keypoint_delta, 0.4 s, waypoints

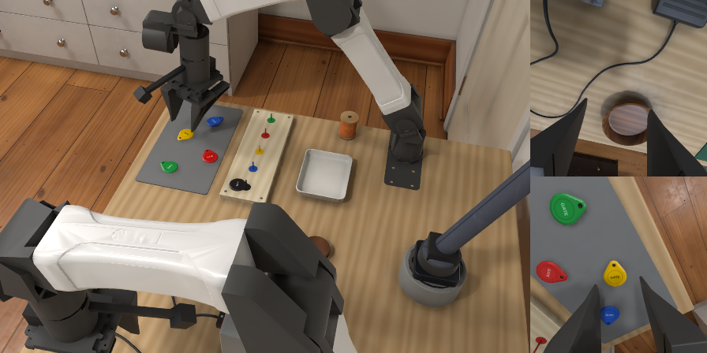R -165 727 827, -6 100 0, -83 -5 56, 51. L -176 653 287, -1 100 3, -18 3 -98, 75. Camera 767, 1 73 68, 100 -1 0

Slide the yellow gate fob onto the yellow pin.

R499525499515497501512504496
